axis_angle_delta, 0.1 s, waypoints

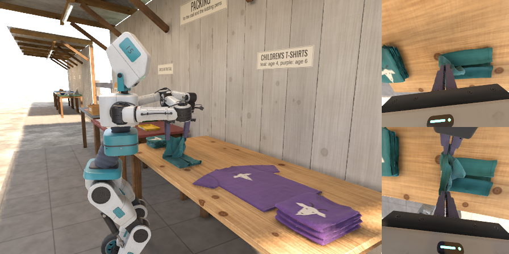R 322 20 148, 2 19 -98, 25 -95 -18, 4. L 446 61 147, -11 15 -98, 23 -96 -18, 4. Base. Camera 81 -1584 506, 23 96 -18, 97 -24 0

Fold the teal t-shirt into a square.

right position: -0.4 3.6 0.1; rotation: 0.06 -0.05 1.00 6.7; gripper: 0.3
left position: -1.0 5.0 0.1; rotation: 0.00 0.06 1.00 6.5; gripper: 0.2
base: 0.0 0.0 -6.4
